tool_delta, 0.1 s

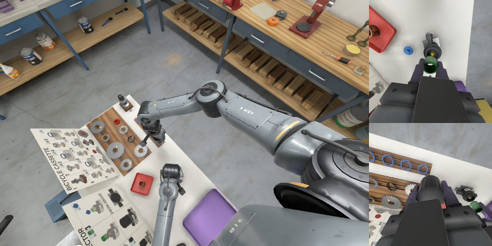R -153 851 283, 0 100 0, 93 0 -37, 56. L -56 896 72, 0 100 0, 94 0 34, 32. Base. Camera 1807, 0 92 40, 100 0 0

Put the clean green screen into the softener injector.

R499500500500500500489 L510504504500500500492 B500500500
